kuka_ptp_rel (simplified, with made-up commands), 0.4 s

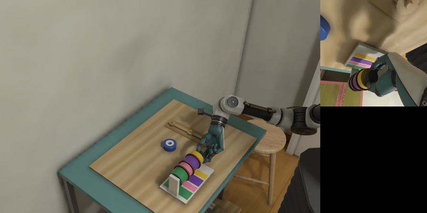R joints 8 32 101 85 -83 140, 468 -200 94, 50 87 0, -31 19 -93, 26, tips 14 25 124, 24 66 125, 6 66 124, -10 40 59, -21 40 54. Torso joints 386. Base. Camera 501 689 1021, 11 -78 -62, -99 -15 2

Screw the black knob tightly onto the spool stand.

PTP_REL {A1 8.94, A2 -1.65, A3 -16.29, A4 12.63, A5 -13.60, A6 14.92}
GRIP(12.7)
SET_thumb({thumb_x -3.0, thumb_y -17.8, thumb_z 5.2})
SET_index({index_x 0.8, index_y 6.5, index_z 1.7})
SET_middle({middle_x 0.0, middle_y 6.2, middle_z 2.3})
SET_little({little_x -0.6, little_y 0.5, little_z 0.0})
